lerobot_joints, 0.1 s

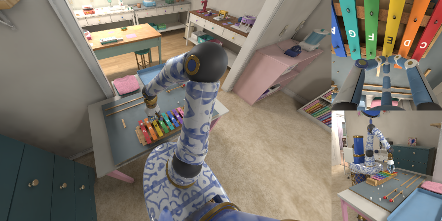R joints 44 22 50 130 -28 36 -43, 408 5 85, 5 0 -100, 35 94 2, 8, tips 0 -11 146, 10 6 146, -12 6 146. Torso joints 464. Base. Camera 5 117 720, 53 -27 -80, -46 -89 0
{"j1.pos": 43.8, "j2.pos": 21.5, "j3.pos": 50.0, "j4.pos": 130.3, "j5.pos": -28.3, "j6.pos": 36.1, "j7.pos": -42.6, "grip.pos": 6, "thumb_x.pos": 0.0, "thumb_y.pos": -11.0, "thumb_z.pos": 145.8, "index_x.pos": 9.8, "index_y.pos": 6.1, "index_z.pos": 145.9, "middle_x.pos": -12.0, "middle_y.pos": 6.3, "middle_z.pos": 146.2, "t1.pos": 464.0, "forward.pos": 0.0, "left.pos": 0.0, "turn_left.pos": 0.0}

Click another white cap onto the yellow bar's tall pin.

{"j1.pos": 43.3, "j2.pos": 21.7, "j3.pos": 49.0, "j4.pos": 131.7, "j5.pos": -29.5, "j6.pos": 33.6, "j7.pos": -41.7, "grip.pos": 0, "thumb_x.pos": 0.0, "thumb_y.pos": 2.6, "thumb_z.pos": 138.5, "index_x.pos": -7.9, "index_y.pos": -3.5, "index_z.pos": 134.9, "middle_x.pos": 6.6, "middle_y.pos": -3.8, "middle_z.pos": 134.7, "t1.pos": 464.0, "forward.pos": 0.0, "left.pos": -0.1, "turn_left.pos": 0.0}
